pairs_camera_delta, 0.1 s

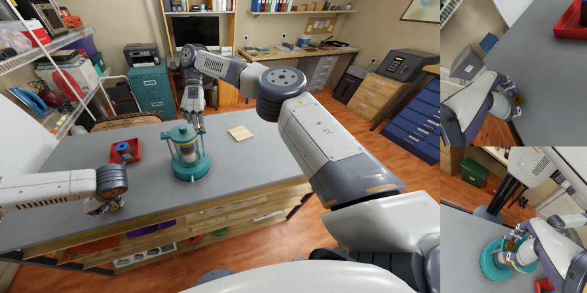R -75 -82 557, 0 70 71, -3 71 -70, 23, tips 15 27 124, 24 65 125, 6 65 126, -10 40 66, -21 39 60. L -392 218 541, 0 70 71, 100 -1 0, 32, tips 15 -23 125, 24 -70 125, 6 -71 125, -10 -40 66, -21 -39 60. Base. Camera 568, 0 -70 -71

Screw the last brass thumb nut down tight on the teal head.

R: position x=+0 y=+1 z=+0 rotation rx=+0.0 ry=+0.8 rz=+0.8 grip=-4 thumb thumb_x=+0 thumb_y=+2 thumb_z=+0 index index_x=+0 index_y=-3 index_z=+0 middle middle_x=+0 middle_y=-2 middle_z=-1 little little_x=+0 little_y=+0 little_z=-1 | L: position x=+0 y=+9 z=+9 grip=-1 thumb thumb_x=+0 thumb_y=+0 thumb_z=+0 index index_x=+0 index_y=+0 index_z=+0 middle middle_x=+0 middle_y=+0 middle_z=+0 ring ring_x=+0 ring_y=+0 ring_z=-1 little little_x=+0 little_y=+0 little_z=+0
